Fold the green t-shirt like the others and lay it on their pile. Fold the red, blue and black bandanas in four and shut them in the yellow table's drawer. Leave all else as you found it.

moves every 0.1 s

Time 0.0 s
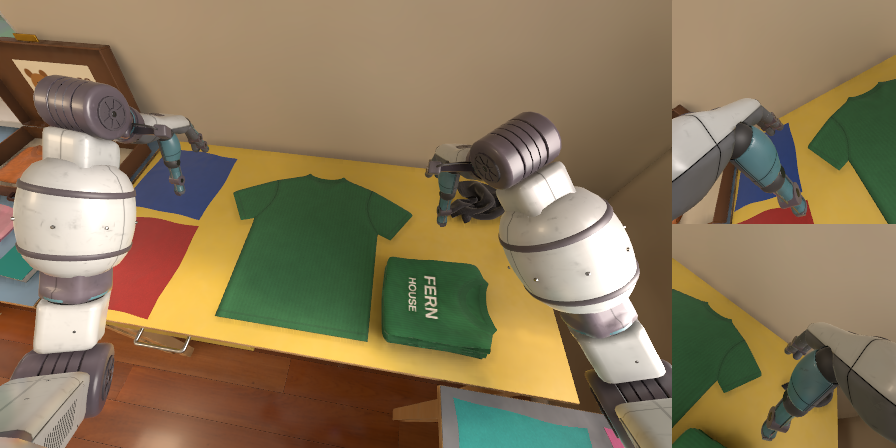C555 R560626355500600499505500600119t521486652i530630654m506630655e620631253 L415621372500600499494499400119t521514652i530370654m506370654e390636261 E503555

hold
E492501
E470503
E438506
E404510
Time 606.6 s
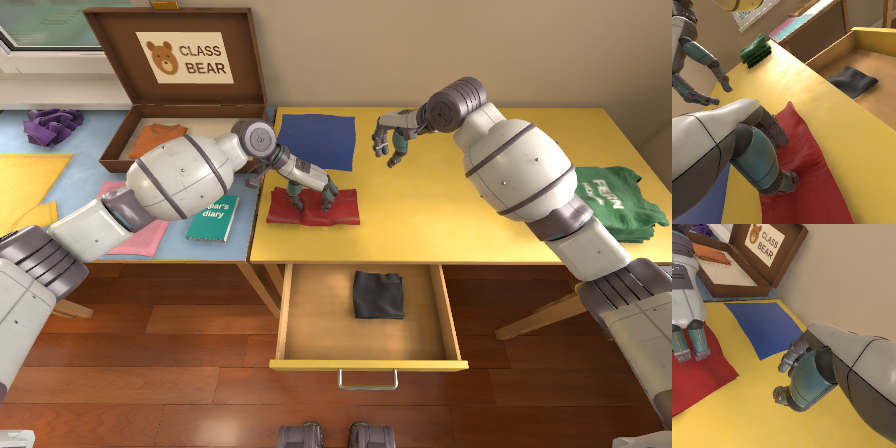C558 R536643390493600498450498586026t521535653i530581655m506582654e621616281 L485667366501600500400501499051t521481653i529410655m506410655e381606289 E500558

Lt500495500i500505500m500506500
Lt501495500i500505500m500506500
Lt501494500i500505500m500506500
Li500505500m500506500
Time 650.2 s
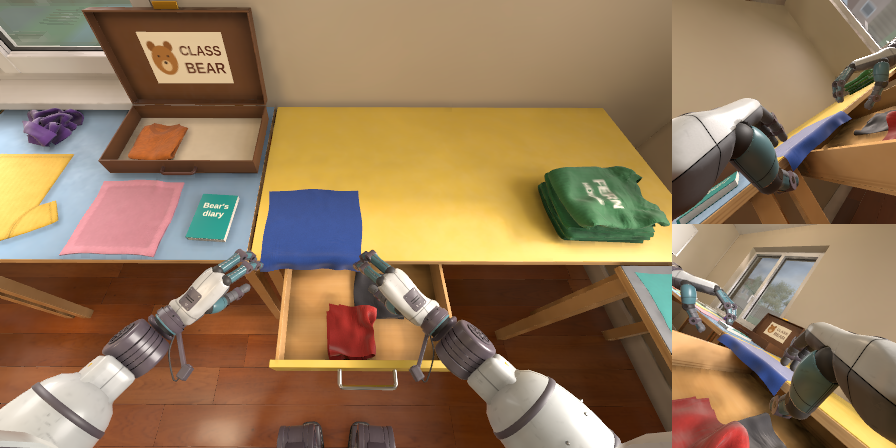C558 R521669312452567556456426551059t521518653i530598655m506598655e628628182 L448669312548567557457574449060t521482654i530402654m506402655e362611175 E500558

R499506502500500501500 L502505502
hold
R500500500500500500500
R500500500
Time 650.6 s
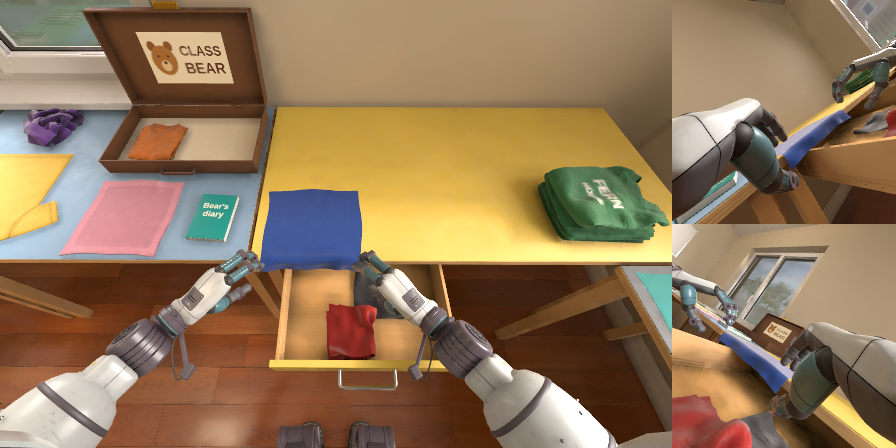C558 R521670312452567556457426551059t521518653i530598655m506598655e627629182 L448670312547567557457574449060t521482654i530402654m506402655e363612176 E500558

hold
hold
R500500501 L499500500
L499500501
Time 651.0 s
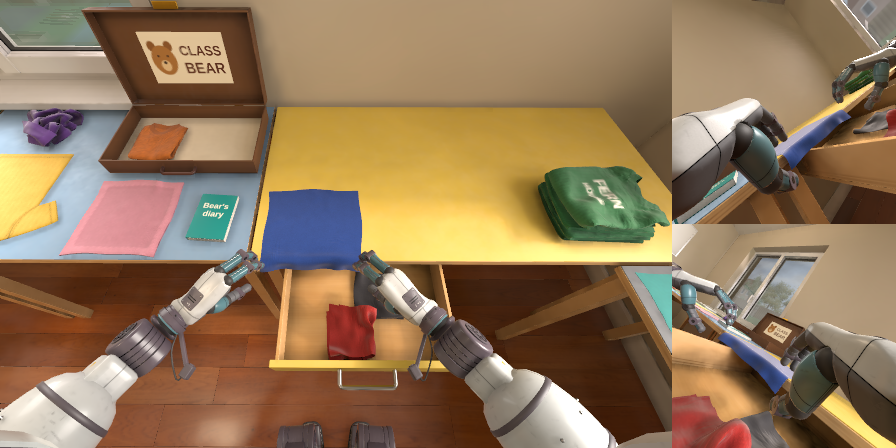C558 R521670312452567556457426551059t521518653i530598655m506598655e627629182 L448670312547567557457574449060t521482654i530402654m506402655e363612175 E500558

hold
R501501500
hold
hold
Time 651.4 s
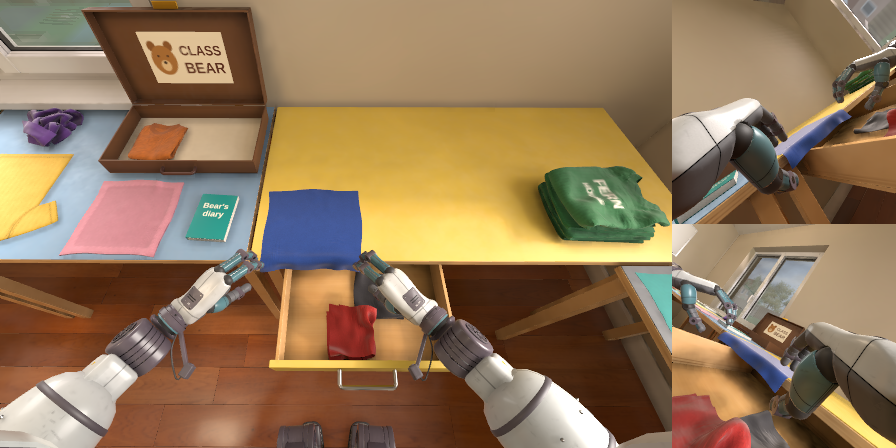C558 R521670312452567556457426551059t521518653i530598655m506598655e627629182 L448670312547567557457574449060t521482654i530402654m506402655e363612176 E500558

R497502504t500499500i500501500m500501500 L503503503t500501500m500499500
R494504507t500495500i500505500m500505500 L505505507t500505500i500496501m500496500
R493505510t500492500i500508500m500508500 L506506510t500508500i500492501m500493500
R493505510 L506504510i500493500m500493500
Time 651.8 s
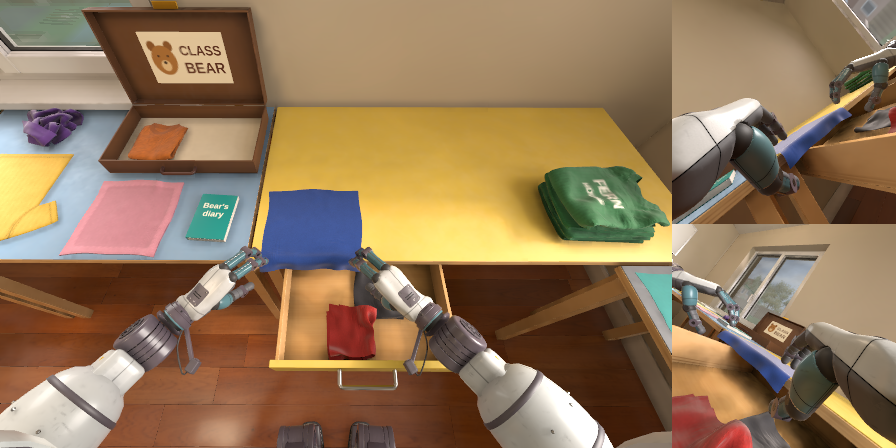C558 R519672315452567556457426551071t521512653i530604655m506604655e626631184 L450672315547567557457574449071t521488654i530396655m506396655e364615178 E500558

R494504510 L506504509
R493504509 L506503509
R493504509 L506502510
R493503510 L506501510
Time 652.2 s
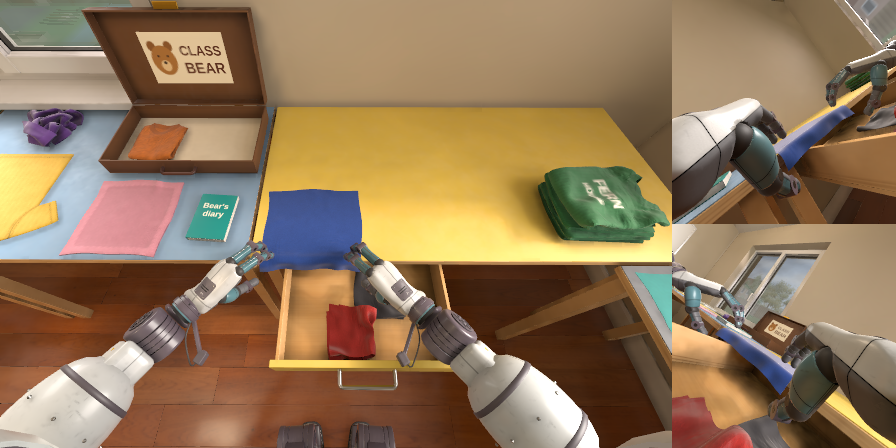C558 R516673319452567556457426551075t521510653i530606655m506606654e624634189 L453673319547567557457574449076t521490654i530394655m506394655e364617182 E500558

R494502511 L507502510
R493502510 L506501510
R493501510 L506500510
R493500510 L506500510
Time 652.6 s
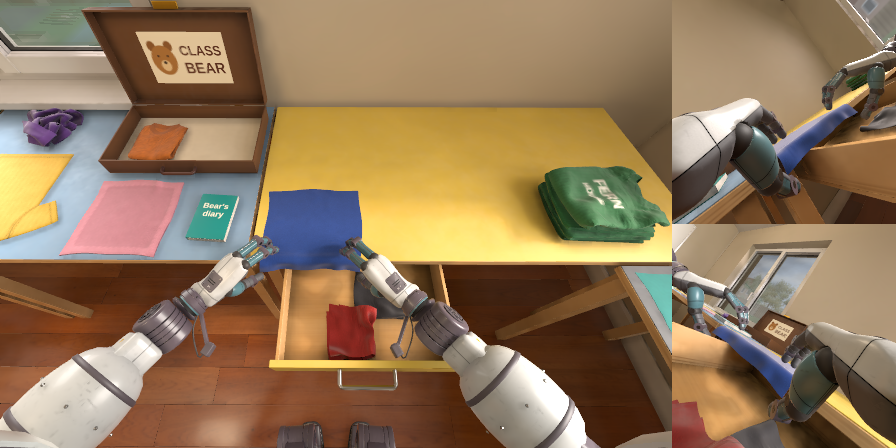C558 R514674323452567556457426551075t521510653i530606655m506606654e622636193 L455673323548567557457574449076t521490654i530394655m506394655e365620186 E500558

R493500511 L506500509
R493500510 L506500509
R494499509 L505500507
R495497508 L504498507
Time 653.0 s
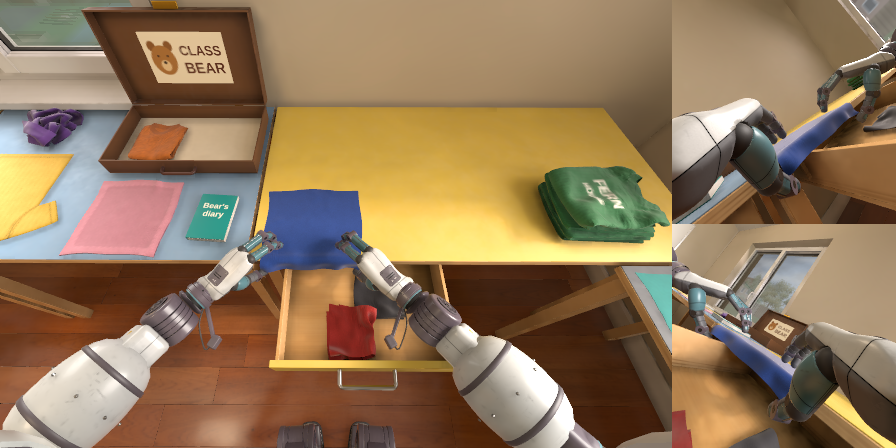C558 R511674327452567556457426551075t521510653i530606655m506606654e621638198 L457673326547567557457574449076t521490654i530394655m506394655e366622190 E500558

R497494504 L503494503
R499490499 L501491500
R500489495501500501500 L500490496501500499500
R500489493502500501500 L500490493502500498500
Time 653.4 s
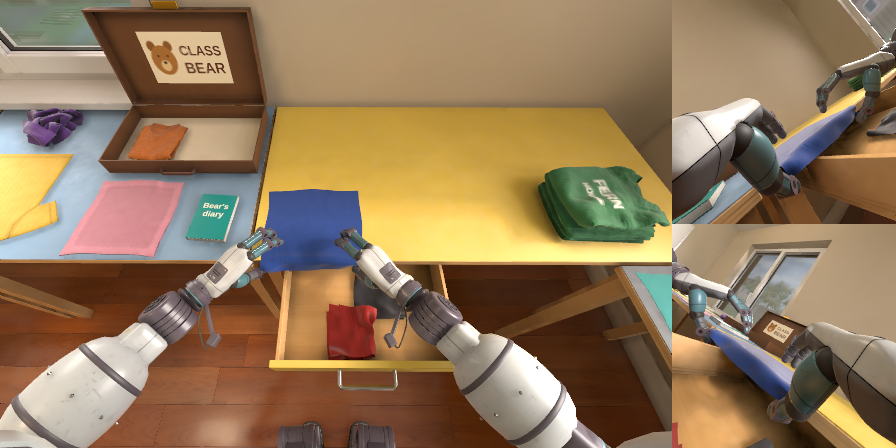C558 R510670326452566557457425551075t521510653i530606655m506606654e622637199 L458670326548566557457575449076t521490654i530394655m506394655e365621190 E500558

R500490492503500502500 L500491492502500498500
R501491493503500502500 L499491493503500498500
R501494494502500502500 L500494495
R500495496 L500496497
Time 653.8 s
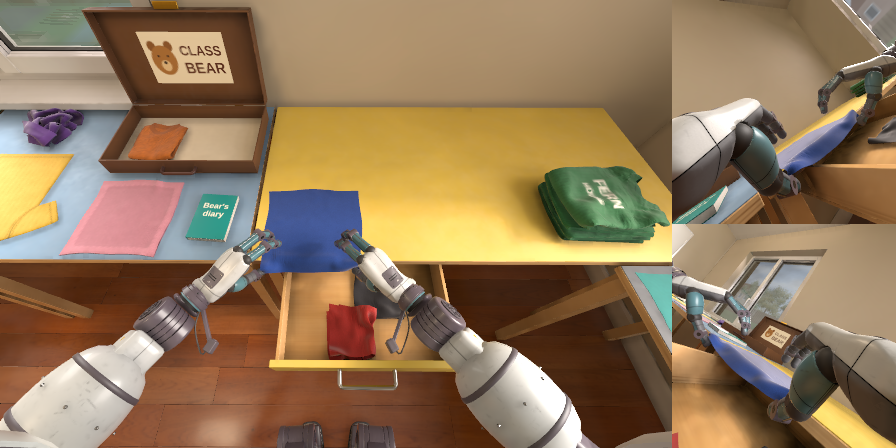C558 R511667324450563559459423548075t521510653i530606655m506606654e620637194 L458667324549563559459577451076t521490654i530394655m506394655e366621186 E500558

L500498499501500499500
L500500499
hold
hold
Rt500504500i500498500m500498500 Lt500499500i500501500m500502500
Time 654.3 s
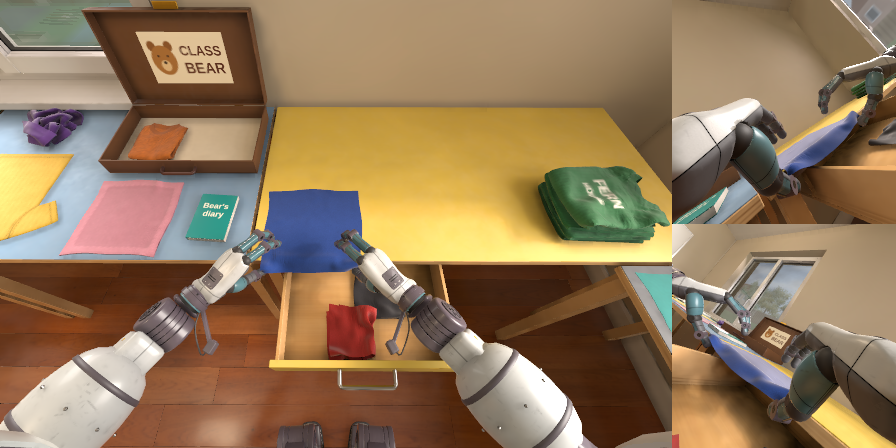C558 R510666324450563559459423548075t521510653i530606655m506606654e620637193 L458666323550563560460578452076t521490654i530394655m506394655e367621185 E500558

R501500499t500507500i500495500m500495500 L500501499t500496500i500504500m500505500
R501501499m500495500 L499501499m500505500e502501496
R502501498t500505500i500495500m500495500 L499501498i500505500m500505500
Rt500504500i500495500m500495500 L498500498t500497500i500505500m500505500
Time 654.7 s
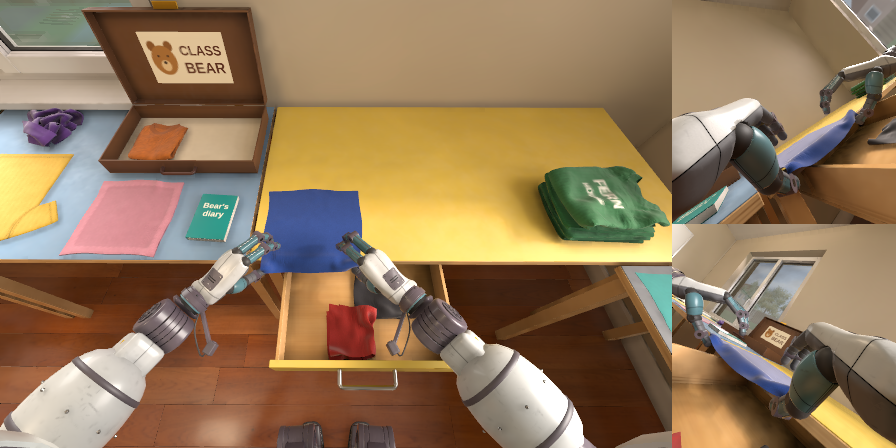C558 R511667323450563559459423548062t521517653i530600655m506600655e620637193 L458667323550563560460578452066t521486654i530399655m506400655e368622184 E500558

R502500498i500495500m500495500 Li500505500m500505500
R502501499t500503500i500495500m500495500 L498500499t500497500i500505500m500505500
R502501498t500503500i500495500m500495500 L499501499t500497500i500505500m500505500
Rt500504500i500495500m500495500 L499501498t500496500i500505500m500505500
